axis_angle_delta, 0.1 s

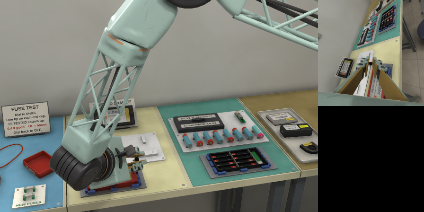R 223 -714 75, -85 -11 -52, 40 52 -75, 14. Base. Camera 994 -158 768, -75 -47 -48, -53 85 -1

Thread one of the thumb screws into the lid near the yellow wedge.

position: 0.8 0.0 -0.4; rotation: 0.56 0.54 0.62 24.2; gripper: 1.1
